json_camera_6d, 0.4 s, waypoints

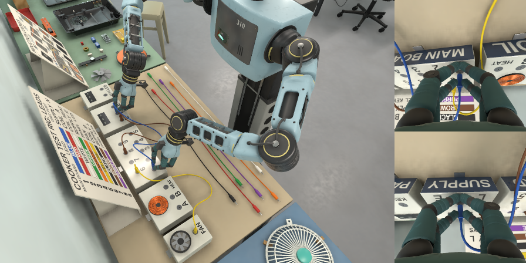R -321 -102 1111, -39 75 53, 58 65 -50, 0, tips 19 -6 130, 19 6 130, -19 12 131, -19 -10 131. L -136 117 954, -44 68 59, 44 73 -52, 0, tips 18 5 132, 19 -6 132, -19 -12 131, -19 10 131. Base. Camera 912, 4 -60 -80
{"right": {"position": [-0.321, -0.102, 1.111], "rotation": [0.719, -0.112, 0.686, 0.575, 0.649, -0.497], "gripper": 0.000, "thumb": [0.019, -0.006, 0.130], "index": [0.019, 0.006, 0.130], "middle": [-0.019, 0.012, 0.131], "ring": [-0.019, -0.010, 0.131]}, "left": {"position": [-0.136, 0.117, 0.954], "rotation": [0.786, -0.030, 0.617, 0.438, 0.732, -0.522], "gripper": 0.000, "thumb": [0.018, 0.005, 0.132], "index": [0.019, -0.006, 0.132], "middle": [-0.019, -0.012, 0.131], "ring": [-0.019, 0.010, 0.131]}, "base": [0.000, 0.000, 0.000]}

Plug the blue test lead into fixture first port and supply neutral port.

{"right": {"position": [-0.320, -0.101, 1.112], "rotation": [0.736, -0.144, 0.662, 0.574, 0.650, -0.497], "gripper": 0.000, "thumb": [0.019, -0.003, 0.128], "index": [0.019, 0.000, 0.127], "middle": [-0.019, 0.002, 0.127], "ring": [-0.019, -0.002, 0.127]}, "left": {"position": [-0.136, 0.120, 0.958], "rotation": [0.809, -0.064, 0.584, 0.437, 0.730, -0.526], "gripper": 0.000, "thumb": [0.018, -0.004, 0.128], "index": [0.019, 0.007, 0.127], "middle": [-0.019, -0.002, 0.127], "ring": [-0.019, 0.000, 0.128]}, "base": [0.000, 0.000, 0.000]}
